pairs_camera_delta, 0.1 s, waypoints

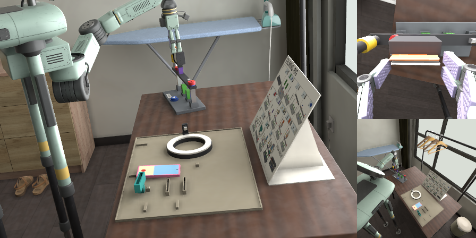R -20 -317 2069, 12 92 38, 23 34 -91, 82. Base. Camera 1497, -11 -92 -38

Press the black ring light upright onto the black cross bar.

position x=-3 y=-28 z=-11 rotation rx=-0.1 ry=+0.2 rz=+0.5 | base forward=+0 left=+0 turn_left=+0.0
